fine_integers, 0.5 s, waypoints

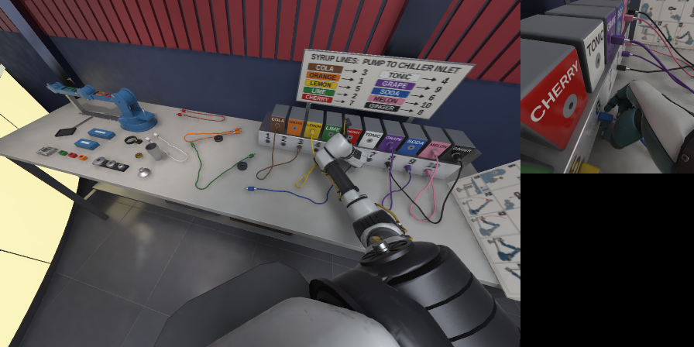R 417 -666 40, 43 -39 -81, -67 -75 0, 14, tips 10 28 122, 15 70 126, 7 45 65, -10 42 59, -22 40 53. Base. Head -25 48. Camera 77 -40 600, 58 -28 -76, -42 -91 1
41698,-66559,4009,26125,-9942,8397,1422,961,2793,12237,1452,6957,12583,670,4475,6517,-1009,4228,5866,-2180,4042,5254,0,0,0,-4364,8380

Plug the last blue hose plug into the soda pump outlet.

40140,-63520,11873,26450,-7905,8031,1645,1460,2493,12437,1474,6840,12560,574,4401,7219,-1000,3968,6567,-2066,3897,5854,-24,10,-8,-4357,8380
